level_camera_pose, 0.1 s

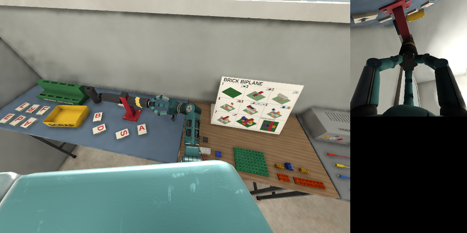R -123 507 488, -98 0 20, -13 -73 -67, 31, tips 0 -24 151, 20 12 151, -21 12 151. Base. Head 86 52. Camera 653, 0 79 62, 100 0 0
R469627372402500520487427433031t500500500i500500500m500500500 B500500500 E500500

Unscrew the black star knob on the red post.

R470627372402500519482467408016t500529483i465480473m536479472
